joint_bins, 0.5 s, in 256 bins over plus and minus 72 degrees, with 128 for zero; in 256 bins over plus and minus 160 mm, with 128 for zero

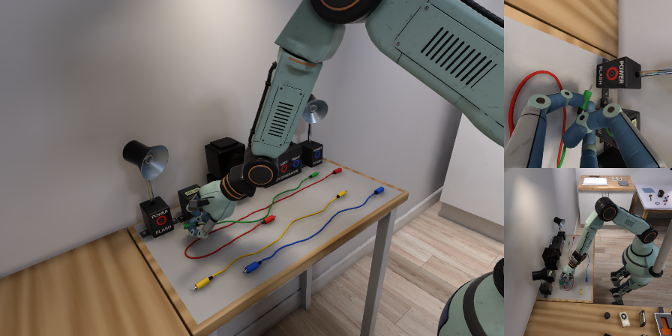R joints -18 42 110 -34 -27 72, 558 271 42, 55 48 -68, 83 -41 38, 13, tips 0 -15 138, -18 -10 95, -6 6 145. Torso joints 279. Base. Camera -33 488 494, 73 -51 -46, -60 -80 -6

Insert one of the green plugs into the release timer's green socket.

109 122 136 249 116 56 0 128 128 128 128 128 128 128 128 128 128 128 128 128
